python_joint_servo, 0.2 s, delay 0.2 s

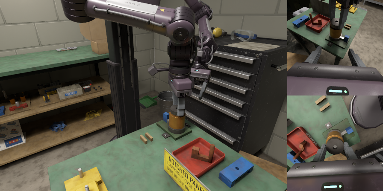R joints 58 23 -80 72 -76 -26 71, 486 -99 881, 0 1 -100, -88 47 0, 50. L joints 15 43 -58 94 -21 0 -152, 429 24 876, 35 -76 -55, -91 -41 0, 78. Torso joints 875. Base. Camera 859 -488 1197, -75 49 -44, 57 82 -4
right.servo_j([1.007, 0.408, -1.402, 1.265, -1.319, -0.462, 1.242])
right.gripper.move(0.050)
left.servo_j([0.255, 0.744, -1.006, 1.637, -0.365, -0.002, -2.659])
left.gripper.move(0.078)
torso.move(0.875)
base.move(0.000, 0.000, 0.000)

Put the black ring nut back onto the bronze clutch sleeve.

right.servo_j([0.950, 0.400, -1.306, 1.247, -1.353, -0.535, 2.056])
right.gripper.move(0.040)
left.servo_j([0.256, 0.744, -1.006, 1.640, -0.366, -0.005, -2.657])
torso.move(0.874)
